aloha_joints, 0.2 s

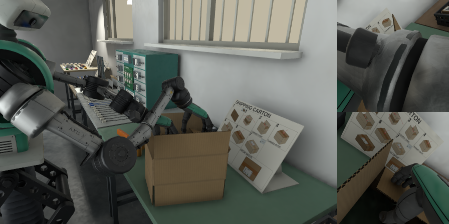R joints 45 19 -30 92 15 -92 38, 590 -154 219, -3 1 -100, 98 -19 -3, 69, tips 15 4 124, 21 86 125, 4 89 125, -13 89 122, -27 92 108. L joints 71 -3 -86 92 19 -86 82, 445 -197 216, 22 -6 -97, -96 18 -23, 16, tips 16 -43 124, 21 -99 126, 4 -49 125, -13 -60 122, -29 -61 110. Torso joints 327. Base. Camera 104 -823 574, 46 83 -31, 88 -48 1
[1.238, -0.050, -1.506, 1.601, 0.327, -1.507, 1.426, 0.16, 0.016, -0.043, 0.124, 0.021, -0.099, 0.126, 0.004, -0.049, 0.125, -0.013, -0.060, 0.122, -0.029, -0.061, 0.110, 0.788, 0.329, -0.526, 1.601, 0.257, -1.602, 0.660, 0.72, 0.015, 0.004, 0.124, 0.021, 0.086, 0.125, 0.004, 0.089, 0.125, -0.013, 0.089, 0.122, -0.027, 0.092, 0.108, 0.327, 0.000, 0.000, 0.000]

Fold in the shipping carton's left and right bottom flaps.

[1.237, -0.048, -1.509, 1.598, 0.322, -1.502, 1.428, 0.00, 0.021, -0.080, 0.101, 0.020, -0.077, 0.129, 0.005, -0.039, 0.119, -0.013, -0.070, 0.122, -0.028, -0.073, 0.110, 0.789, 0.326, -0.526, 1.587, 0.264, -1.608, 0.659, 0.68, 0.015, 0.004, 0.124, 0.022, 0.088, 0.126, 0.003, 0.081, 0.125, -0.013, 0.089, 0.122, -0.027, 0.092, 0.108, 0.326, 0.000, 0.000, 0.000]
